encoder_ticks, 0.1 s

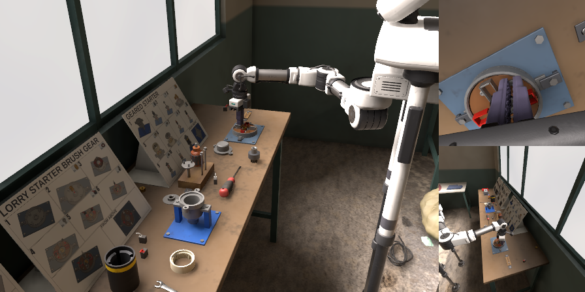R joints 64 90 -88 84 -90 93 30, 777 -214 41, -1 0 -100, -16 -99 0, 5. Torso joints 568. Base. Camera 187 1330 793, 36 -81 -47, -92 -40 -3
2774,3073,1049,3008,1026,3102,2387,5,568,0,0,2048

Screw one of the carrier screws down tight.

2776,3073,1047,3008,1029,3098,2665,2,568,0,0,2048
